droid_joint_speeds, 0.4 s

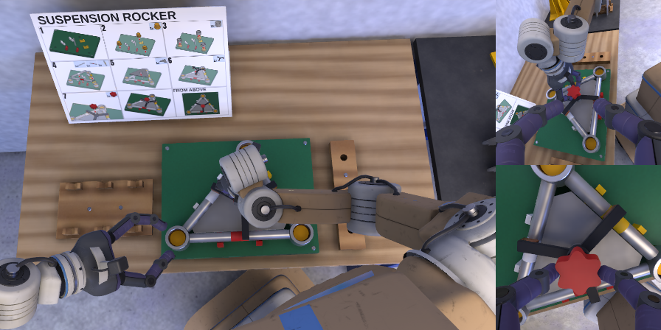R joints 21 6 -53 92 65 -113 135, 335 -148 130, 0 0 -100, -85 -53 0, 39, tips 0 -28 146, 0 28 146. L joints 60 31 -48 113 -77 9 134, 316 33 383, -15 -76 -63, -89 39 -26, 32, tips 0 25 146, 0 -24 147. Torso joints 744. Base. Camera 152 -15 1159, 22 -17 -96, -62 -78 0

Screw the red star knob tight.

[0.00, 0.00, 0.00, 0.00, 0.00, 0.00, 0.00, 0.68, 0.000, -0.064, 0.022, 0.000, 0.088, 0.033, 0.00, 0.00, 0.00, 0.00, 0.00, 0.00, 0.00, 0.75, 0.000, 0.000, 0.000, 0.000, 0.000, 0.000, 0.000, 0.000, 0.000, 0.000]
